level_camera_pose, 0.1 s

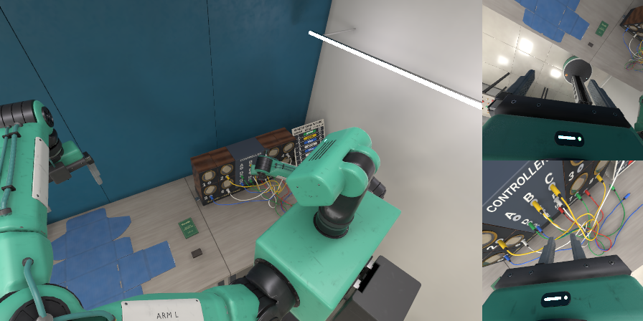R 118 1037 944, 3 86 50, 100 0 -6, 31. L -398 503 397, 0 100 0, 71 0 70, 110. Base. Camera 1283, 1 70 71, 100 -1 0
R529759486503586550600500494031 L400626349500600500571500570110 B500500500

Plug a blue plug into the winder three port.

R542760492508587550599500485031
